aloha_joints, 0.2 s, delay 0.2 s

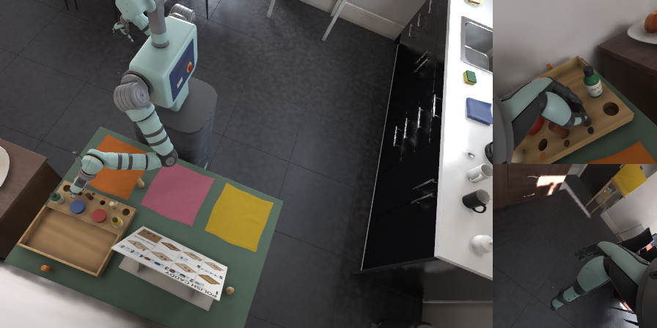R joints 10 13 2 131 65 -139 62, 378 -252 921, -16 0 -99, 99 0 -16, 81, tips 13 -10 103, 18 89 104, 3 90 105. L joints -33 12 45 132 39 -89 94, 153 571 891, 37 2 -93, 5 -100 -1, 13, tips 13 -24 104, 18 -50 105, 3 -51 104. Torso joints 297. Base. Camera -451 820 2214, -2 -45 -89, -93 -33 19
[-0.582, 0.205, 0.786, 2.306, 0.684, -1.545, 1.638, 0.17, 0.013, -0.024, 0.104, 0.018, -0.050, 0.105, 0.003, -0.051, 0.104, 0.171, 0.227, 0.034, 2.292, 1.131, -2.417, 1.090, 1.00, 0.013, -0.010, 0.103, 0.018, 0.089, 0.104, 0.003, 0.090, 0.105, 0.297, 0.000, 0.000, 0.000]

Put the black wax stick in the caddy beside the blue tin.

[-0.617, 0.231, 0.740, 2.284, 0.651, -1.492, 1.672, 0.00, 0.015, -0.035, 0.102, 0.017, -0.042, 0.103, 0.003, -0.048, 0.103, 0.171, 0.227, 0.034, 2.292, 1.132, -2.419, 1.091, 1.00, 0.013, -0.010, 0.103, 0.018, 0.089, 0.104, 0.003, 0.090, 0.105, 0.297, 0.000, 0.000, 0.000]
